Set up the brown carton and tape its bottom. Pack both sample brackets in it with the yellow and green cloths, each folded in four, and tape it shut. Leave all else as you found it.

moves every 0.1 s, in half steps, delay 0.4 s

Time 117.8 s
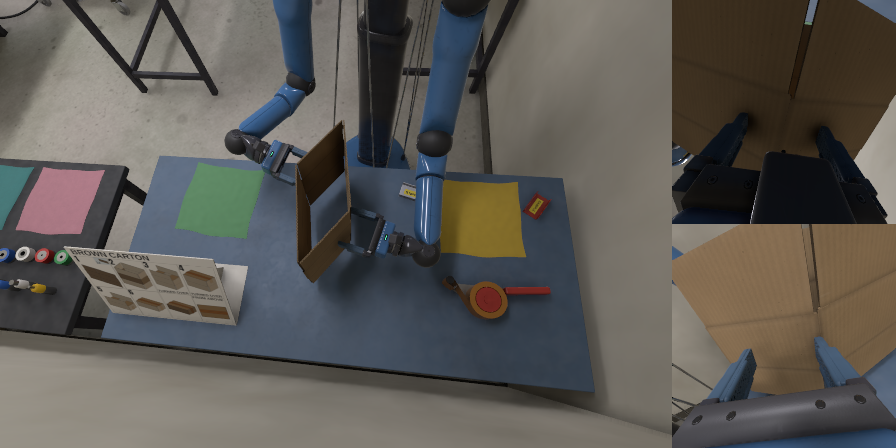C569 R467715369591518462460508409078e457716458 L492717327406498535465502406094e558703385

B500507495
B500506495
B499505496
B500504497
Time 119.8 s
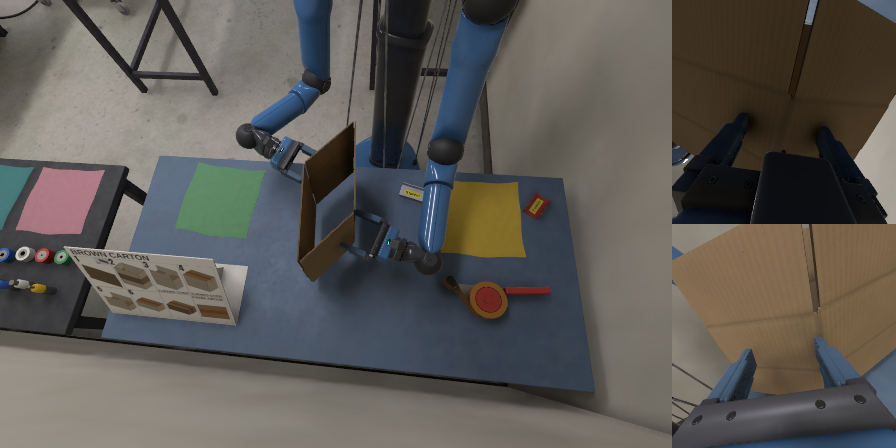C569 R473715370587518455453508412078e471716459 L495717326410498543457502410094e565703378

B500504497
hold
hold
hold
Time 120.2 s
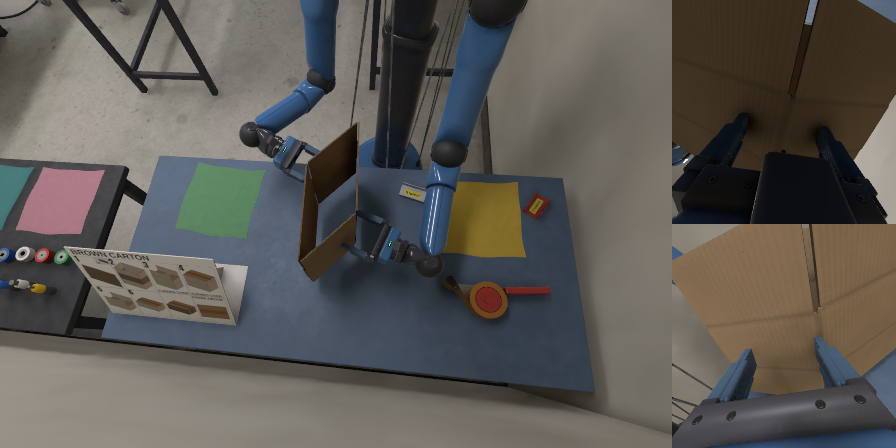C569 R474715370586518453451508413078e474716459 L496717325410498544456502410094e567703376

hold
R502504499 L496502504
R504516498e499516498 L497516504e499518503
R505532497e499534498 L497532504e499536503
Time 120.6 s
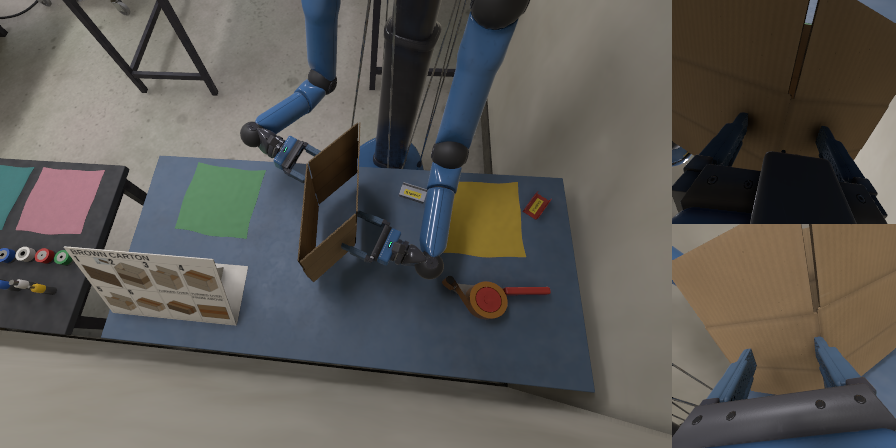C569 R475715370586518453451508413078e475716458 L496717325411498545455502411094e567703375

R504544498e499542498 L497542504e498544501
R504544498e499540498 L495542503e498542501
R504538498e498540496 L496536504e499540503
R504524498e498530496 L496522504e499532503
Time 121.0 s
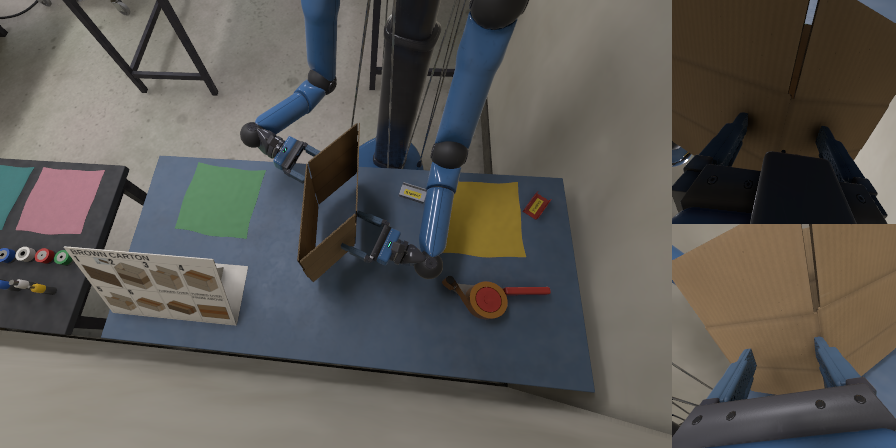C569 R475715370586518453451508413078e475717459 L496717325411498545455502411094e567705375

hold
hold
hold
hold
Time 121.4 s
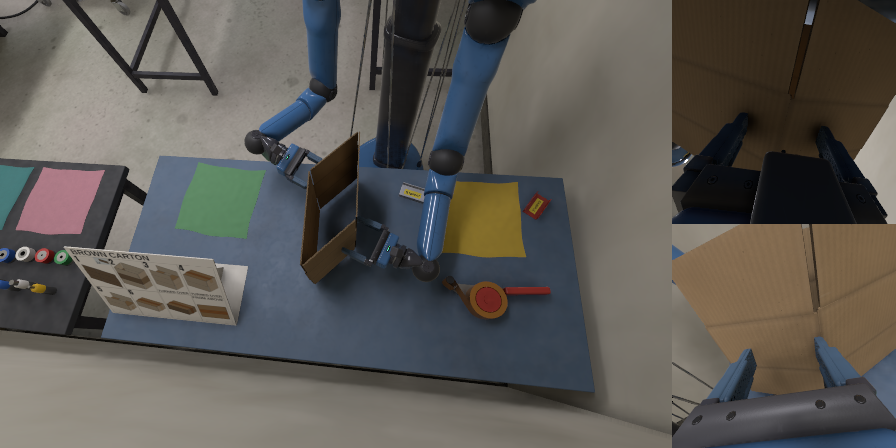C569 R475726370586518453451508413078e475726459 L496728325411498545455502411094e567714375

hold
L497500504
R504502498
L497502504
